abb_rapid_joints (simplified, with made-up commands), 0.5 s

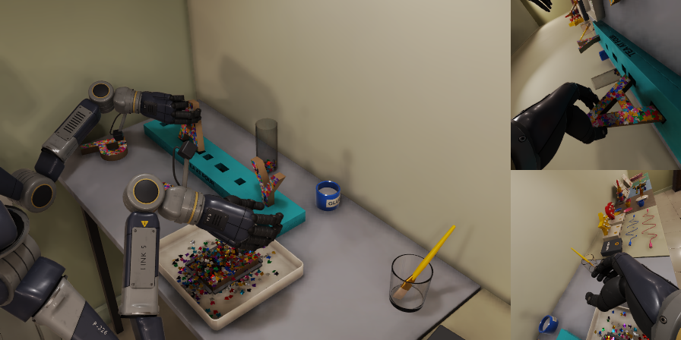R joints 53 51 -61 122 -6 -102 124, 531 -325 218, 88 5 -47, 4 -100 -4, 32, tips 15 23 124, 21 71 125, 4 70 125, -12 71 122, -28 73 109. L joints 14 44 3 68 65 -65 -137, 719 202 134, 96 -7 -28, 5 100 -8, 40, tips 14 -16 124, 24 -73 125, 6 -68 126, -10 -43 56, -22 -42 51. Torso joints 461. Base. Camera -3 -948 926, 51 62 -59, 76 -65 -2
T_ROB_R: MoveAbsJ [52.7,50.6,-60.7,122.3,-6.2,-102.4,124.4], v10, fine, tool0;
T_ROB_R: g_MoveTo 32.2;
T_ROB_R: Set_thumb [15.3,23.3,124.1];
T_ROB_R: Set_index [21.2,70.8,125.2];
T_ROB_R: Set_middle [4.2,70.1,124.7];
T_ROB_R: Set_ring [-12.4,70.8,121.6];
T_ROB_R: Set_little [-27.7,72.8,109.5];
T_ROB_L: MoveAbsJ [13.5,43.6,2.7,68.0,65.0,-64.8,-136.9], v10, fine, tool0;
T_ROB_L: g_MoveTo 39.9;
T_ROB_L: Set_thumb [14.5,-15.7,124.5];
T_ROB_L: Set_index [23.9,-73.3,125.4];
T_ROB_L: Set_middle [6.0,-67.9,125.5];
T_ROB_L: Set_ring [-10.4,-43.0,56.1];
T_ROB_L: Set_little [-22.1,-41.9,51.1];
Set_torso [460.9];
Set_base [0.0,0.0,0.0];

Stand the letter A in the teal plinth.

T_ROB_R: g_MoveTo 32.6;
T_ROB_R: Set_thumb [15.4,23.4,124.1];
T_ROB_R: Set_middle [4.2,69.5,124.7];
T_ROB_R: Set_ring [-12.4,70.7,121.2];
T_ROB_R: Set_little [-27.4,72.4,109.5];
T_ROB_L: MoveAbsJ [12.4,36.1,4.3,72.8,71.2,-60.7,-151.0], v60, fine, tool0;
T_ROB_L: g_MoveTo 25.0;
T_ROB_L: Set_thumb [17.2,-31.7,121.5];
T_ROB_L: Set_index [22.9,-64.3,123.4];
T_ROB_L: Set_middle [5.9,-61.9,123.5];
T_ROB_L: Set_ring [-10.8,-42.6,55.7];
T_ROB_L: Set_little [-21.7,-41.8,51.1];
Set_base [0.1,0.0,0.0];
